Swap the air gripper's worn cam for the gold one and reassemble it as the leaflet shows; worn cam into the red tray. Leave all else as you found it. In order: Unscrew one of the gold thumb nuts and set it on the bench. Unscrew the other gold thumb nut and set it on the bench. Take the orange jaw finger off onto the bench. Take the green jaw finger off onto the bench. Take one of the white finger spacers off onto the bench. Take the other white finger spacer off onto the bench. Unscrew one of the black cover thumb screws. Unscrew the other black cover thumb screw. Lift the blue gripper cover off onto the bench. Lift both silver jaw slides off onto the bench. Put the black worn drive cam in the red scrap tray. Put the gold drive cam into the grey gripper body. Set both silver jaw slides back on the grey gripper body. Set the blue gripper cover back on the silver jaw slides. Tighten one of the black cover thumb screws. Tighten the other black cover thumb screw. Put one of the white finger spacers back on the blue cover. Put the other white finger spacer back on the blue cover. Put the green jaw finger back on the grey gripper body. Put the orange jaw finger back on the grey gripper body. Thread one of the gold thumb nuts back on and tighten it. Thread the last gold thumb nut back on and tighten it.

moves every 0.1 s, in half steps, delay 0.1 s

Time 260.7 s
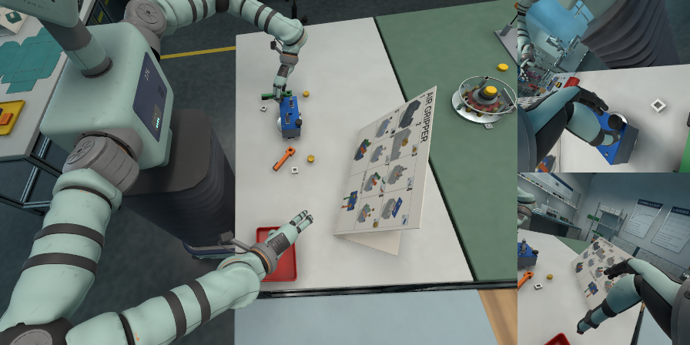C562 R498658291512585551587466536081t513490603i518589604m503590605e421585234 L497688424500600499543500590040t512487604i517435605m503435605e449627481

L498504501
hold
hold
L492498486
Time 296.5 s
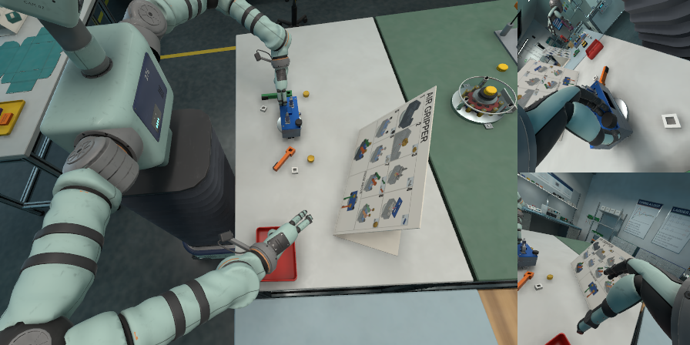C562 R497658292512585551587466536081t513490603i518589604m503590605e421585234 L496692424499600501480499598038t513486604i518436606m503436606e441626488

hold
hold
hold
hold
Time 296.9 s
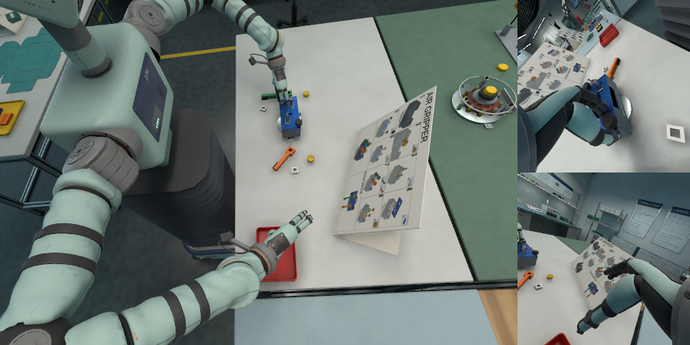C562 R498658291512585551587466536081t513490603i518589604m503590605e421585234 L496692424500600501465499594038t513486604i518436606m503436606e438624490

Lt500497501i500504500m500504500
Lt500492501i500510500m500509500
Lt500488500i500512500m500511500
Lt500494499i500504499m500503499
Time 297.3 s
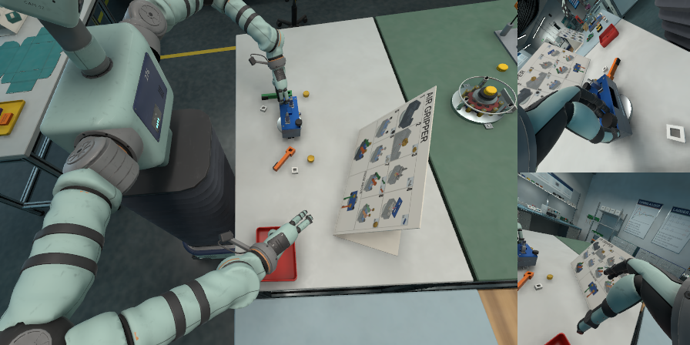C562 R497658292512585551587466536081t513490603i518589604m503590605e421585234 L496692424500600501466500594027t513482605i518442606m503442606e437624490

Lt501484495i500511496m500506497
Lt503472489i499518493m500509496
Lt504466484i499523490m501512495
L497496500500514500500m501510496
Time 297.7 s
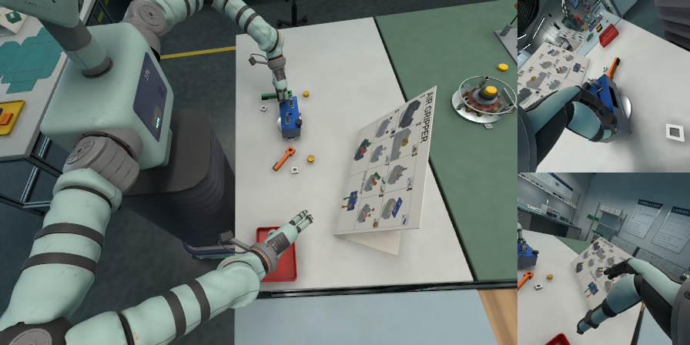C562 R498658292512585551587466536081t513490603i518589604m503590605e421585234 L496692424500600501466499594017t513476604i518446605m503447604e437624490

L497496500499528498500i500523490
L500496500499532498500
L499496498500534500500
L496496498500534500500e522500487
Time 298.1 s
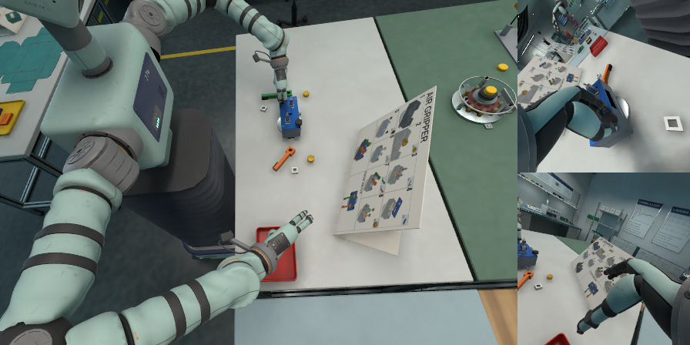C562 R498658292512585551587466536081t513490603i518589604m503590605e421585234 L497692424501600500485500599016t516476604i519446605m503448604e439626488

L494496499500534500500t499469486
L494496499500534500500t498470486i497522491m500508497
L494496499500534500500t496471487
L494496499501534502500t495472488i496520492m501506498
